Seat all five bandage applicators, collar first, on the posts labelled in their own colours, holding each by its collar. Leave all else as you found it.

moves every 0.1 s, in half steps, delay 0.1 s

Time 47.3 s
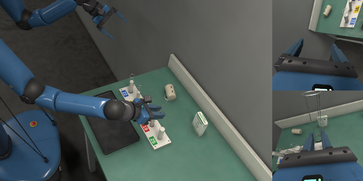C550 R549721408584541535539500408027e423697409 L497702516575566496438568460094e384703523

R513506494
hold
hold
hold
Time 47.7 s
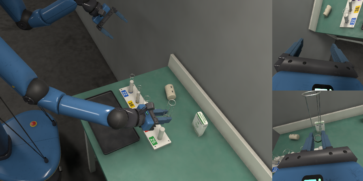C550 R552722406587536535537500407027e424696408 L497702516575566496438568460094e384703523

hold
hold
R500500503
hold
R500500503
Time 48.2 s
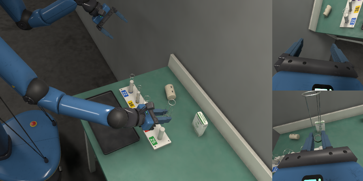C550 R552722407586537535537500407027e424696408 L497702516575566496438568460094e384703523

hold
hold
hold
R500502500 L500504500
R500516500e500516500 L500516500e500518500
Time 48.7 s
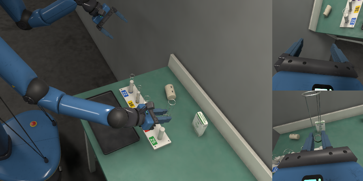C550 R552722407586537535537500407027e424696408 L497702516575566496438568460094e384703523

R500532500e500534500 L500532500e500536500
R500546500e499544498 L500546500e497544500
R500552500e500542500 L500550500e496544501
R500548500e500540500 L500548500e496542501
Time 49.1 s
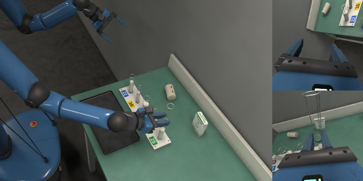C550 R552730407586537535537500407027e425702408 L497710516575566496438568460094e383709523

R499540498502500499500e500540500 L500540500e498540501
R499532498e500540500 L498532501e501540502
R497522500e500538500 L498522501e506536501
L500508500
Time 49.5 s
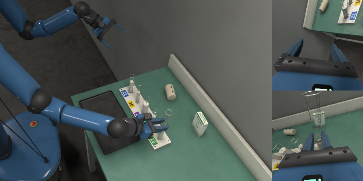C550 R552739407587536535537500407027e424711408 L497719516575566496438568460094e383718523

hold
hold
R500500500
hold
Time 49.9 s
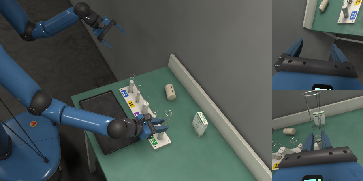C550 R552739407587536535537500407027e424713408 L497719516575566496438568460094e384720523

R500498500496498498500
R500498500489496496500
R501498502486494496500
hold
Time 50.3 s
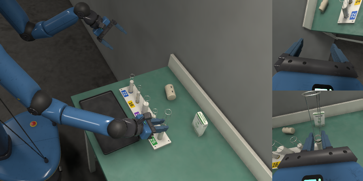C550 R552739407587536535539495408027e424713408 L498720516575566496438568460094e384720523

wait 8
R499498498
hold
hold
R499506498499500498500
R499514498
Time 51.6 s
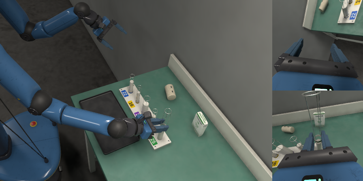C550 R552739407586536535540493409027e425713408 L498720516575566496438568460094e384720523

R497514500
R497512500
R500512500
R500512500
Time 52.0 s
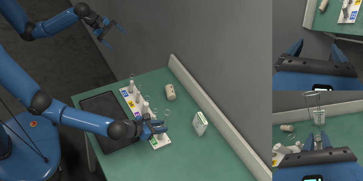C550 R552742406586536535540492409027e425713408 L498720516575566496438568460094e384720523

R500518500
R500526500
R500534500
R500540500
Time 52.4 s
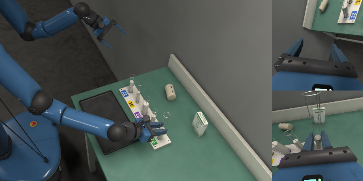C550 R552747406587536535540492409027e425713408 L497720516575566496438568460094e384720523

R499542498
R499540498
R499538498
R500536500
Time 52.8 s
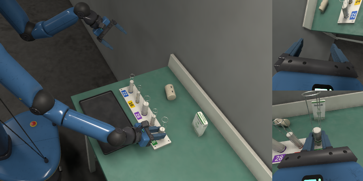C550 R552755406586536535540492409027e427711407 L498720516575566496438568460094e384720523

R500526500
R499518498
hold
hold
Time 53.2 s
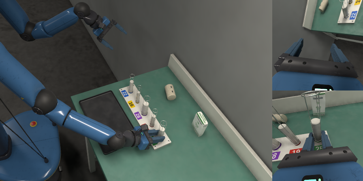C550 R552761406587536535540492409027e430709406 L498720516575566496438568460094e384720523

hold
R500498500500500500514
hold
hold
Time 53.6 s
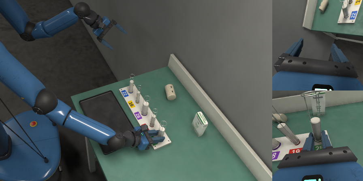C550 R552762406586536535540492409027e430709406 L498720516575566496438568460094e384720523

hold
R500500500
hold
hold
hold
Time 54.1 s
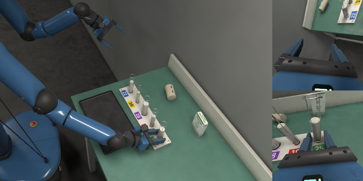C550 R552762406586536535540492409041e431709406 L498720516575566496438568460094e384720523

R489488496
R475474492500500503500
R459456485501500507500
R447438479499502511500
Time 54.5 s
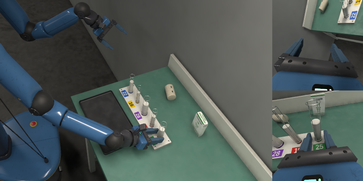C550 R547756404585538535540493409041e423714407 L498720516575566496438568460094e384720523

R440422477497502518500
R440410477496504524500
R447418477496504527500
R455438480496504527500
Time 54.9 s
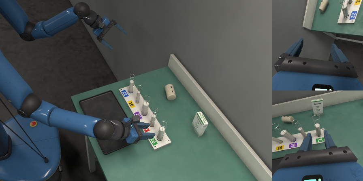C550 R535740400580551532539496408041e414719409 L497719516575566496438568460094e384720523

R467464486498502520500
R480484491500500513500
R489496496501500507500
R497498500500500503500
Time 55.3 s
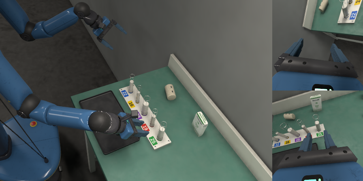C550 R529734397573561530537500407041e414719408 L498720516575566496438568460094e384720523

hold
hold
hold
hold
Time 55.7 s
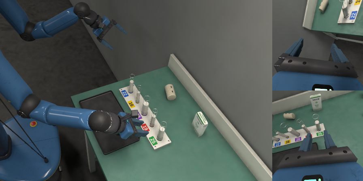C550 R529734397573562529537500407041e414719408 L498720516575566496438568460094e384720523

hold
hold
hold
hold
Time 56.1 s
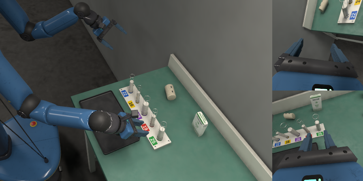C550 R529734397573562530537500407041e414719408 L498720516575566496438568460094e384720523

hold
hold
hold
hold
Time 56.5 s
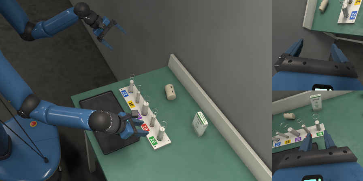C550 R529734397573562530537500407041e414719408 L498720516575566496438568460094e384720523

done
